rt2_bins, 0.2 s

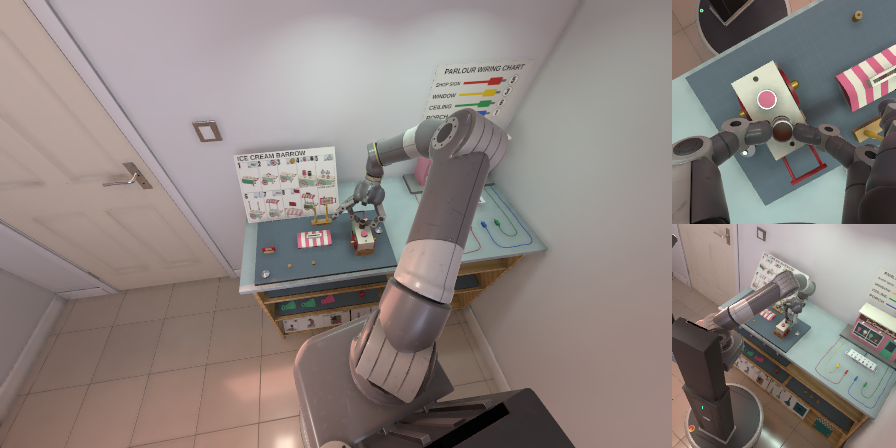R 538 -188 122, -23 26 -94, 70 72 2, 21, tips 0 -25 158, 30 110 168, 0 20 160, -30 111 167. Base. Head -21 52. Camera 10 129 882, 58 -23 -78, -36 -93 0

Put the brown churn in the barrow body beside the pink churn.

0 128 128 125 128 128 128 244 128 128 128 128 128 128 128 128 128 128 128 128 128 128 128 128 128
